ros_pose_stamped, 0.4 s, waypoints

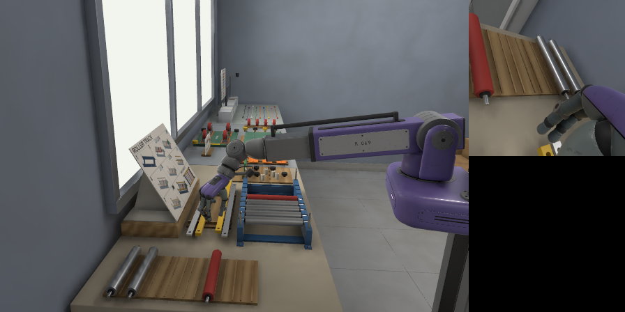R 693 141 98, -1 0 -100, 57 82 -1, 36, tips 15 22 122, 24 73 123, 6 73 123, -8 32 78, -18 32 70. Base. Camera 326 1148 633, 27 -92 -29, -96 -29 1
pose: {position: {x: 0.6931, y: 0.1412, z: 0.0976}, orientation: {x: -0.301, y: -0.954, z: 0.004, w: 0.005}}
gripper: {position: 0.0361}
thumb: {thumb_x: 0.0153, thumb_y: 0.0221, thumb_z: 0.1218}
index: {index_x: 0.0241, index_y: 0.0729, index_z: 0.1227}
middle: {middle_x: 0.0063, middle_y: 0.0735, middle_z: 0.1227}
ring: {ring_x: -0.0083, ring_y: 0.0316, ring_z: 0.0782}
little: {little_x: -0.0183, little_y: 0.0322, little_z: 0.0702}
base: {forward: 0.0000, left: 0.0000, turn_left: 0.000}

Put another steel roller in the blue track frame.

pose: {position: {x: 0.7678, y: 0.2902, z: 0.0893}, orientation: {x: -0.501, y: -0.865, z: 0.000, w: 0.003}}
gripper: {position: 0.0364}
thumb: {thumb_x: 0.0152, thumb_y: 0.0213, thumb_z: 0.1218}
middle: {middle_x: 0.0063, middle_y: 0.0737, middle_z: 0.1231}
ring: {ring_x: -0.0083, ring_y: 0.0316, ring_z: 0.0776}
little: {little_x: -0.0180, little_y: 0.0321, little_z: 0.0704}
base: {forward: 0.0000, left: 0.0001, turn_left: 0.000}
